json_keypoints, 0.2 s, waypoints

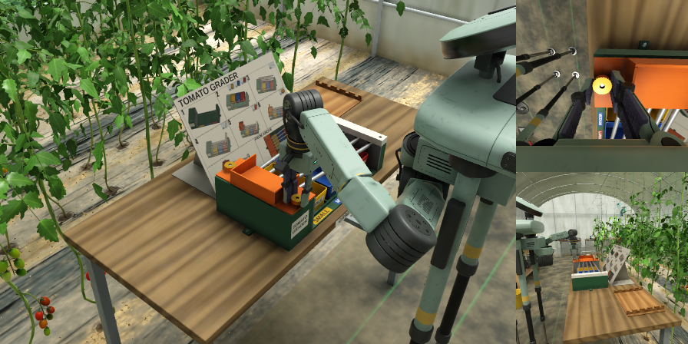R 455 191 144, 0 0 -100, 100 1 0, 28. Base. Camera -114 1033 957, 51 -62 -59, -77 -64 0
{"arm": {"points": [455.6, 190.7, 263.9, 431.3, 190.5, 144.0, 479.3, 191.2, 143.9]}, "base": [0.0, 0.0, 0.000]}

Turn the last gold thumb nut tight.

{"arm": {"points": [456.1, 189.8, 264.0, 437.2, 200.0, 144.1, 474.8, 180.2, 144.0]}, "base": [0.1, 0.0, 0.000]}
